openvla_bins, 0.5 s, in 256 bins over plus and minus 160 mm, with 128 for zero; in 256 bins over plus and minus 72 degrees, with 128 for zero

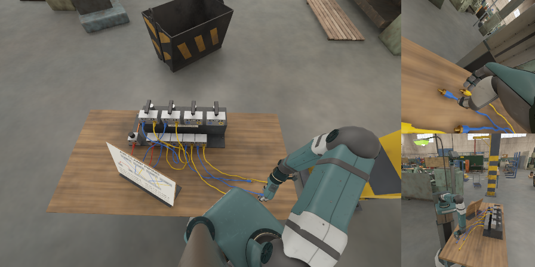R 356 341 858, -9 42 90, -46 79 -41, 28, tips 15 25 124, 21 68 125, 4 68 125. Base. Head 51 63. Camera 1811, 0 -45 -89

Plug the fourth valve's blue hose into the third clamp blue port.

128 131 137 127 128 128 74 128 128 128 128 128 128 128 128 128 128 128 128 128 128
